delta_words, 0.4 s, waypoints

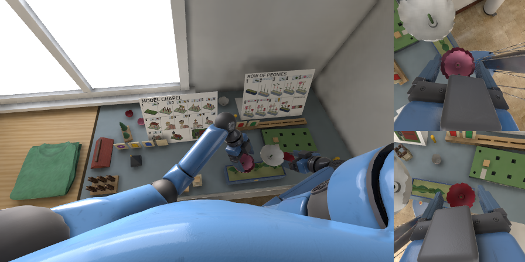R 417 725 267, -25 82 51, 90 0 44, 84. L 206 678 239, 48 82 -32, -56 0 -83, 84. Base. Camera 946, 0 87 49, 100 0 0

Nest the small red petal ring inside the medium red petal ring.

R right 17 up 27 away 43 tipnear 4 cw 1 tipleft 2 open 7 L left 36 up 26 away 43 ccw 1 tipright 2 close 14 B500500500
